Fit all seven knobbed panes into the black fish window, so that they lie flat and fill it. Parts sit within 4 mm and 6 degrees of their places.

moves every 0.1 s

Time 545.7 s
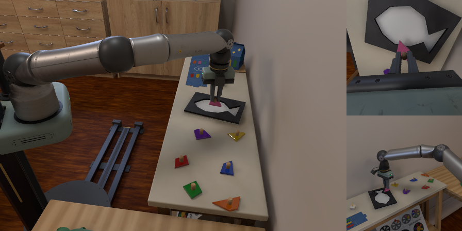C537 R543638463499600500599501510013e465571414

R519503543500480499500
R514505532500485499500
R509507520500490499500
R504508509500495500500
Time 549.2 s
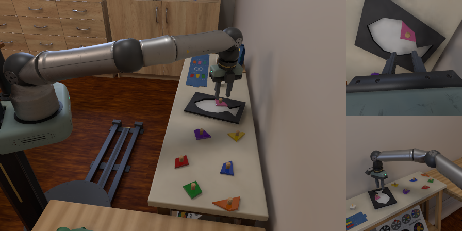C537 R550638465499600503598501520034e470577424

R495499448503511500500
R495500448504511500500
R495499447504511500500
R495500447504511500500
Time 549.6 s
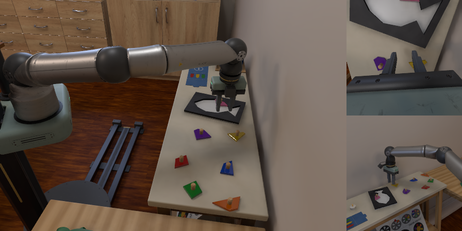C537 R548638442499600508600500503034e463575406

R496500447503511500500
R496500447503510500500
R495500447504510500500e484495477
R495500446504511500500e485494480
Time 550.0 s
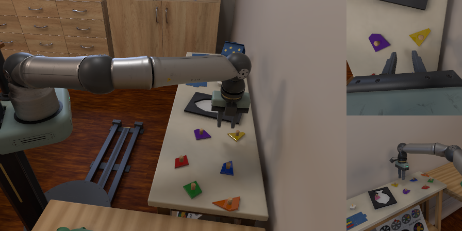C537 R546638418501599514599501487034e456575394

R496499447503511499500
R496501447503511499500
R495500447503511499500
R495500447503511499500
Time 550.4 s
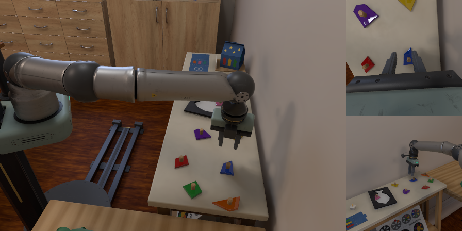C537 R544638395506598518595500470034e450576386

R496500447503511499500
R496500447503511498500
R496501448503511498500
R496504450502510498500
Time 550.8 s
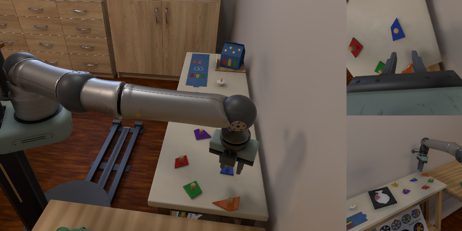C537 R542638371511597522589500454034e448581381

R497510457502509499500
R498513472501506499500
R500514487500504499500
R500508495
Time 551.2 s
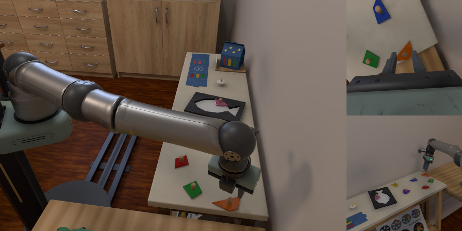C537 R541643358515596523584500445034e449587382

hold
R500500501500500500500
hold
R500501500
R500505500
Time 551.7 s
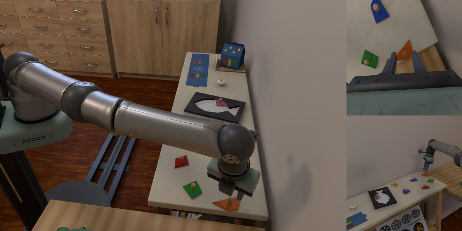C537 R541643358515596523583500445034e449587381

R500510500
R501513500
R501514500
R500513501
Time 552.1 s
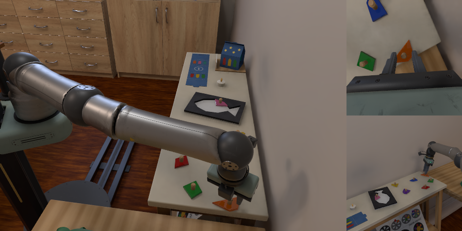C537 R541649358515596523584500445034e449590381

R499510500
R500505500
hold
hold
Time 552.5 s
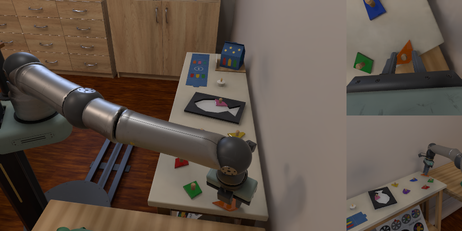C537 R541651358515596523583500445034e449591380

hold
R500500500500500500476
hold
hold
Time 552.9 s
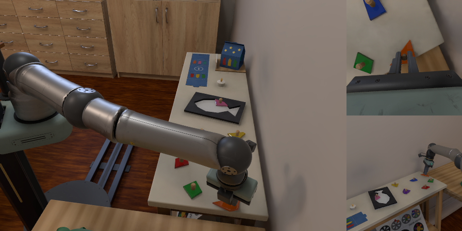C537 R541651358515596523583500445013e449591380

hold
R500496500
R500490500501501500496
R501482502501506500500
R501473506501513500500
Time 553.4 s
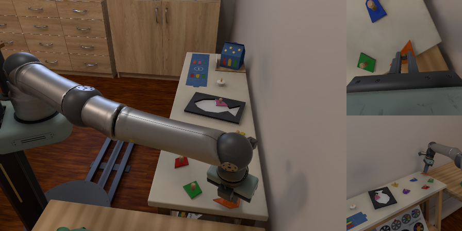C537 R541647358516596523581500442013e448589380

R503472515501519500500
R506478526501522500500
R509488539501525500500
R510495548502528500500
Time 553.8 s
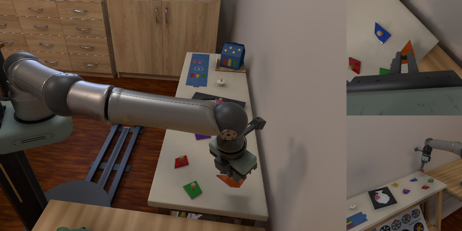C537 R544638370523596517558501418013e441577376

R511499551502530500500e498472509
R512500553502530500500e504471517
R511499553502530499500
R511500552502531499500
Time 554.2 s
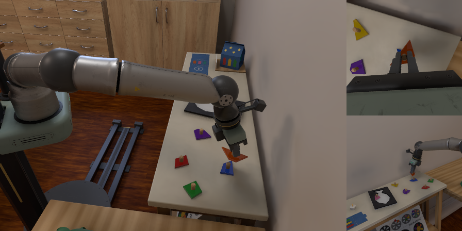C537 R549638393530595507516503401013e443565383

R511500552502531499500
R511499552501530499500
R511499552501530498500
R511499553501531498500e522494539
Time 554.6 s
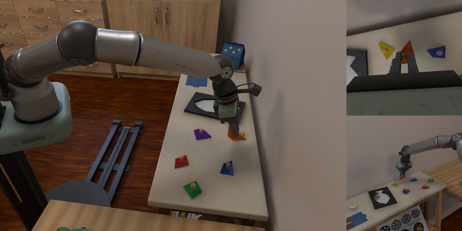C537 R554638416532595495470505405013e451556399

R511499553501531499500e523506535
R511500552500530499500e525513536
R511500552500530498500e525514541
R511500553500531498500e525519546
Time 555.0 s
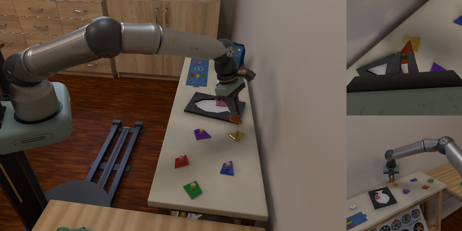C537 R558637439528594481431507428013e461560415

R511500551500530498500e524524549
R510502548500528498500
R507503539499523498500
R505505528499517499500
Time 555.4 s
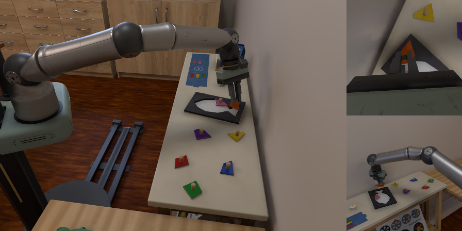C537 R563638459520593471408508462013e470570437

R503506515500510500500
R502507505
R501505500
R500504500
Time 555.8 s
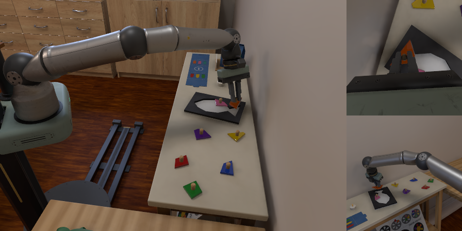C537 R564641463518593469405508471013e472575444

hold
R500501500
hold
hold
hold
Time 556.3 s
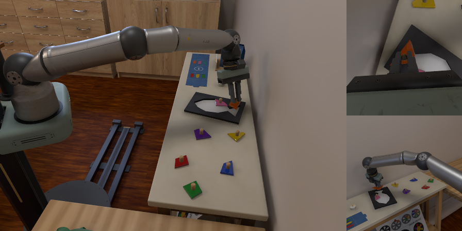C537 R563641463518593469405508471013e472575444

R500507500500500499500
R500513500
R500514499
R500510499
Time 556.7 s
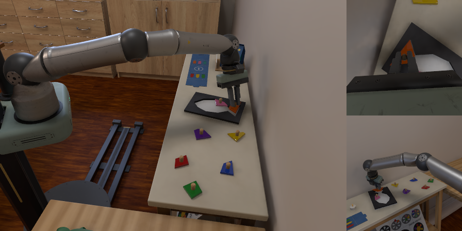C537 R563646463518593469405509471013e472576443

R500506500
R500504500
R499502501
R498501501
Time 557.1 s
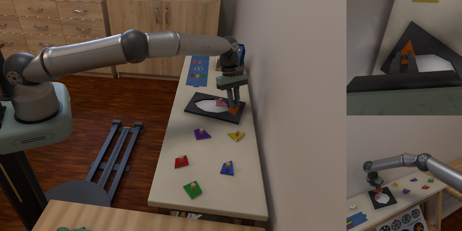C537 R563648463519593469405509471013e472577443

R499502500502500503500
R500504500504500507500
R502505500504500507500
R502504500503500506500
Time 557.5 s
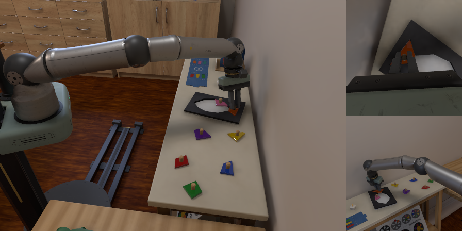C537 R564649463511596474404503471013e473582446

R500503500501500504500
R500502500500500501512
hold
hold
hold
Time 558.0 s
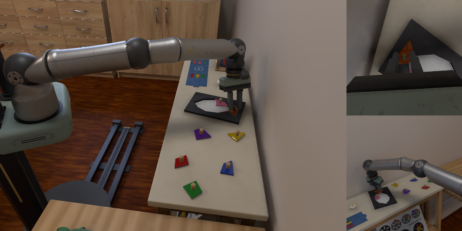C537 R564650463509596474404501471025e474585448

hold
hold
R500492500
R499483499500500500509
R495475494501502500500
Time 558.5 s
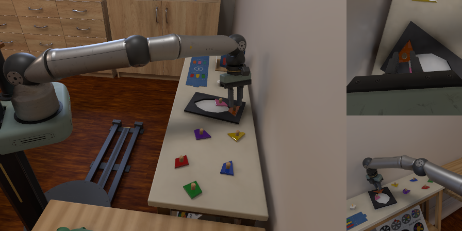C537 R563645463509596474404501471034e473583448

R490473488503504501500
R481479476504506501500
R472491465504507501500
R466497459504507502500
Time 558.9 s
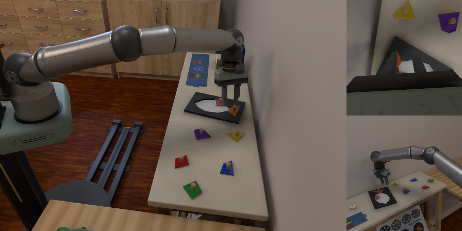C537 R554638451505598479402501480034e469570431

R465499459505507502500
R465500458505508501500
R465501457505508501500
R465501458505508501500
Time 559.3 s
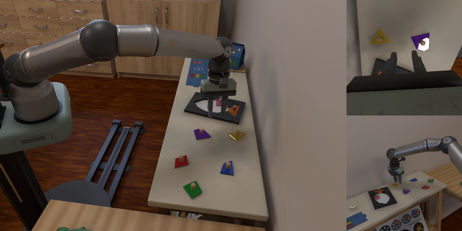C537 R538638433502599485400501492034e458560408

R465500458505508501500
R465500458505507501500
R466500458505507501500
R466500458505508501500
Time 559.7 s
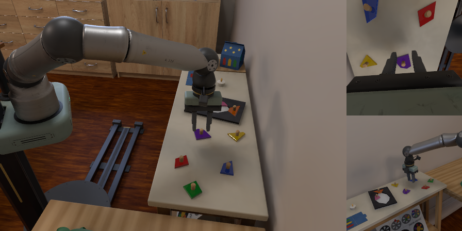C537 R523638414500600492400501503034e443553391

R466501458505508501500
R468505461505507500500
R472509466504506500500
R481512477503504500500
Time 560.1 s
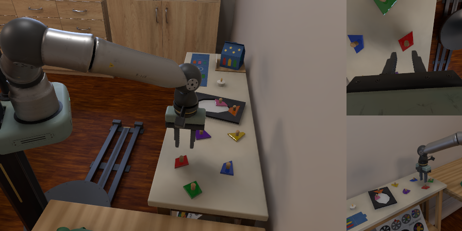C537 R510640398500600499401500513034e428550380

R492513489502503500500
R497509497
hold
R500500500
hold
R500501500
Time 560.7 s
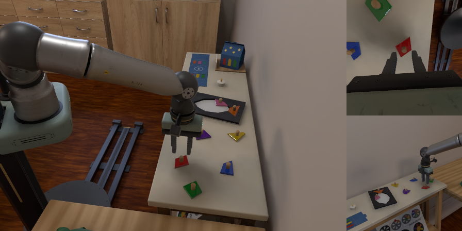C537 R509643396500600500401500515034e427551377

R500506500
R500510500
R500513500
R500514499
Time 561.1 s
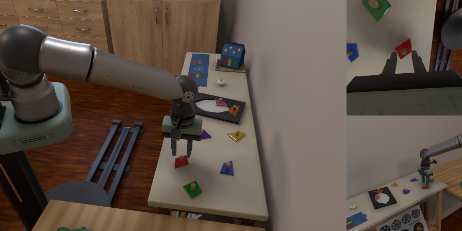C537 R509647396500600500401500515034e428553377

R500513499
R500510500
hold
hold
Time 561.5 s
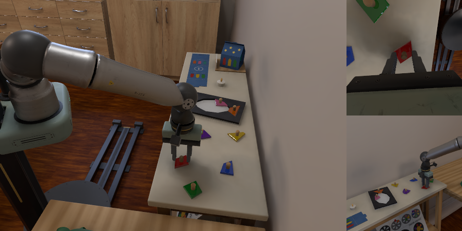C537 R509652396500600500401500515034e429555376

R500500500
hold
R500500500500500500476
hold
hold
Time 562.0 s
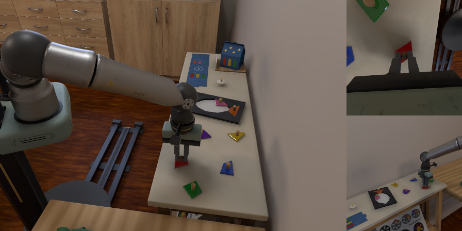C537 R509652396500600500401500515013e429555376

hold
hold
R500495500500500500496
R500489500500498500500
R500483501500490500500
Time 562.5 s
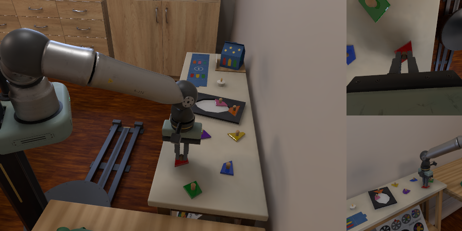C537 R509649396500600500401500514013e428554377

R501480503500480500500
R503477511500471500500
R506478520500465500500
R508485529500463501500
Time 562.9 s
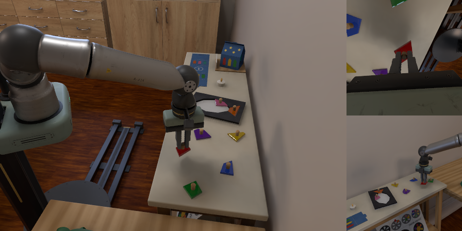C537 R510640401500600500404500473013e427552377

R509493534500462501500
R510498536500461500500
R510500537500461500500
R510500537500461500500
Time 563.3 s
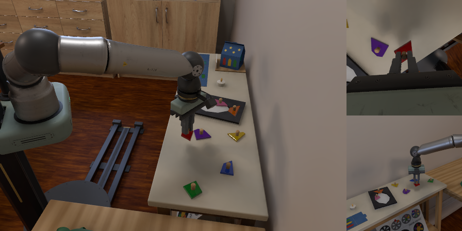C537 R514638417500600500435500424013e435556381

R510500536500461500500
R510500536500461500500
R510501537500461500500
R510500536500461500500
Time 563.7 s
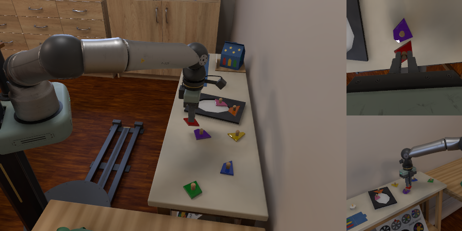C537 R519638433500600500490500401013e444561386

R509500536500461500500e520515514
R510500536500461500500
R510500536501461500500
R510500537501461500500
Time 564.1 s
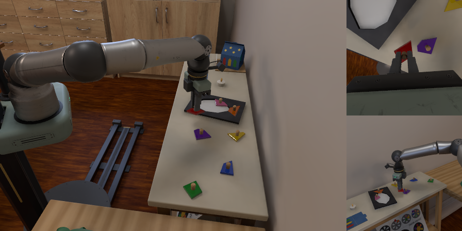C537 R523638449500600500548500412013e453567393

R510501536500461499500e517501525
R510500537500461499500e517499528
R509500537500461500500
R510502536500461500500e516507528
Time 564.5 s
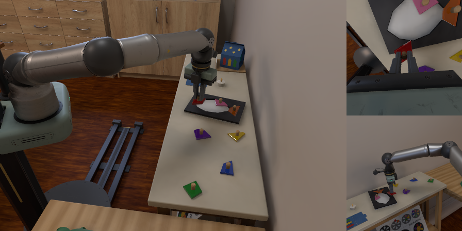C537 R527638465500600500589500455013e460569405

R509503533500463500500e513501529
R507503526500470499500e510501523
R505506518500479499500
R502507509500489500500
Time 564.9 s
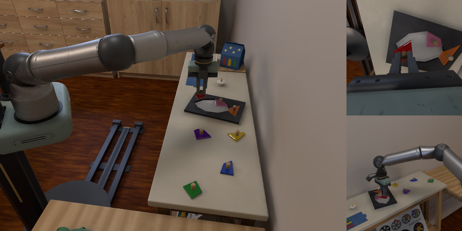C537 R530640477500600500600500499013e465570415

R501506503
R500505500
R500503499500500500500
R500501499
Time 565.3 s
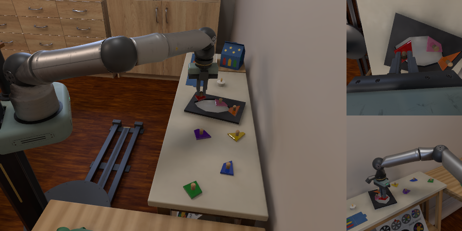C537 R531642477500600500600500502013e466572415

hold
hold
R500506500
R500511499e501498503
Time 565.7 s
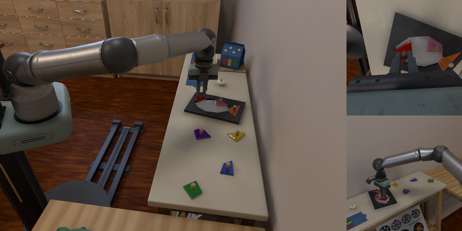C537 R531644477500600500600500502013e466572415

R500513499e500496503
R500510500e500497503
R501509500
R500507500
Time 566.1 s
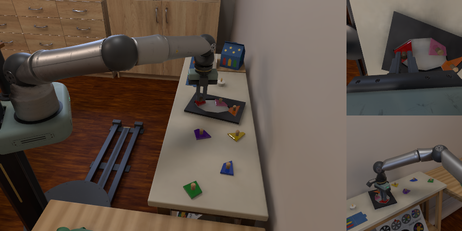C537 R531648477500600500600500502013e466571417

R499506500
R498504501
R498502501
R499502500499500500512
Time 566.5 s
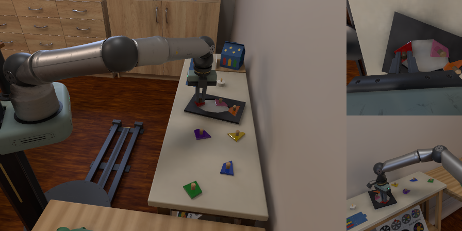C537 R530650477500600499600500502014e466572416

hold
R500500500500500500500
hold
hold
hold
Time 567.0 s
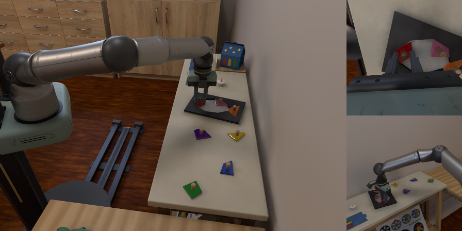C537 R530650477500600499600500502025e466572417

R500493500
R500485499500501500509
R500476494500503500500
R499472486500505500500
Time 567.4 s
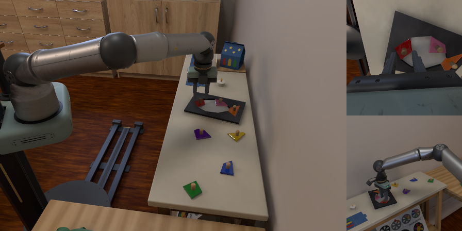C537 R530644476500600499600500500034e465569416

R498479472500507500500
R498489460500508500500
R498496451501509500500
R497499449501509500500
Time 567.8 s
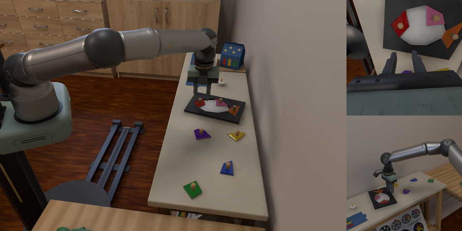C537 R529638460500600500599500488034e459564405

R497501448500509500500
R497502449500509500500
R497505451500509500500
R497509458500508500500
